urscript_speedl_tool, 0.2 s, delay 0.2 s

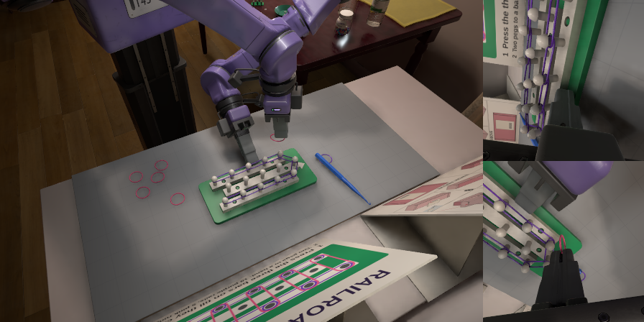R 83 506 476, 14 99 -2, 16 0 99, 2. L 17 580 451, 36 55 -75, -24 83 50, 0. Base. Camera 612, -1 79 61, 100 1 0

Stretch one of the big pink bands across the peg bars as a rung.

speedl(in_tool([0.000, 0.000, 0.000, 0.00, 0.00, 0.00]), a=5) # right
rq_move(246) # right
speedl(in_tool([0.000, 0.000, 0.000, 0.00, 0.00, 0.00]), a=5) # left
rq_move(255) # left
set_base([0.000, 0.000, 0.00])
